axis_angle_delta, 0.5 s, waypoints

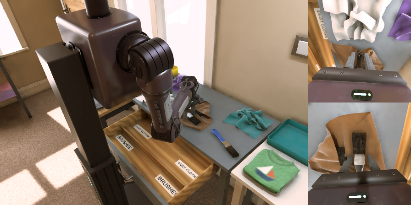R 424 -16 819, 0 0 -100, -100 0 0, 48. L 419 149 887, 10 -18 -98, 99 0 10, 28. Base. Camera -241 -683 1613, 45 67 -59, 78 -61 -10

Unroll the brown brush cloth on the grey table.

right position: 0.0 0.0 0.0; rotation: 0.26 0.86 -0.44 0.1; gripper: 4.1
left position: 0.0 0.0 0.0
base: 0.1 -0.1 0.0
